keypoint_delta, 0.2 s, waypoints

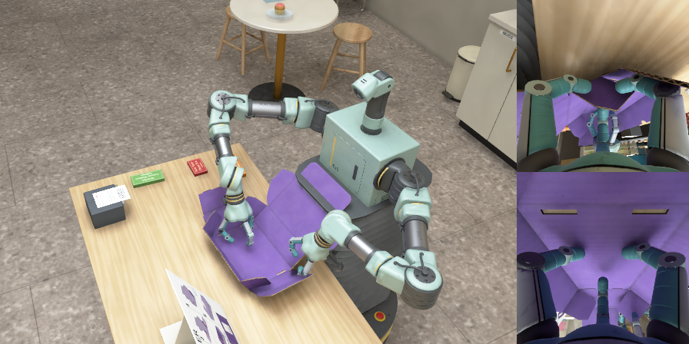R 1 1310 1116, 18 94 -30, 98 -17 5, 59, tips 0 -37 139, 33 19 139, -32 19 140. L 187 1269 996, -33 93 17, -18 12 -98, 39, tips 0 28 132, 23 -13 133, -23 -13 132. Base. Camera 2127, 3 67 74, 100 -4 0

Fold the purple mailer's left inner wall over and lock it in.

R501510501492501500510497500t500497502i508503504m500500499 L499500500502500509499501492t500496500i495502500m504502500 B500500500
